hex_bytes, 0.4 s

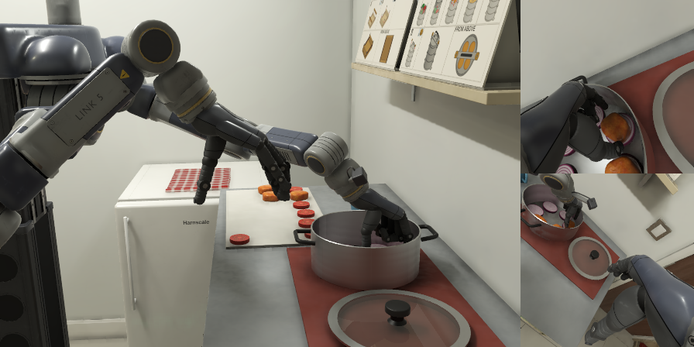R -34 219 738, 0 100 0, 98 0 22, 96, tips 15 -12 123, 21 106 124, 4 106 125, -13 107 122, -28 104 102. L 245 427 985, 3 99 -17, -98 0 -20, 39, tips 15 -10 124, 15 -84 125, 6 -44 74, -10 -40 65, -21 -39 59. Base. Camera 490, -1 25 97, 100 2 0

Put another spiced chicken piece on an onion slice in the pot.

8008008008008008000008008008008008008008008008008008008008008008006AB85740A8027AF7FE80E8038468008007B6800800800800800800800800800800800800800
